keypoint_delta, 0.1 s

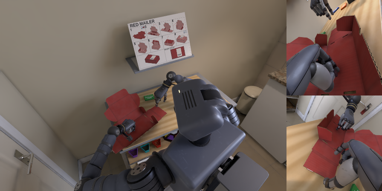R 75 846 800, -8 99 -7, -75 -10 -66, 48, tips 15 4 123, 15 89 125, 6 44 74, -10 40 66, -21 39 60. L -132 913 618, 15 96 23, -53 28 -80, 0, tips 21 -44 80, 18 -43 122, 6 -44 74, -10 -40 66, -22 -39 59. Base. Camera 940, -5 69 73, 100 7 0

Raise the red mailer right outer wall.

R499510501489498489513502510t501511485i501488483m500499500l500500500 L498513498499501495499501495t500500499i502507496m500500500r500500501l500500501 B500500500
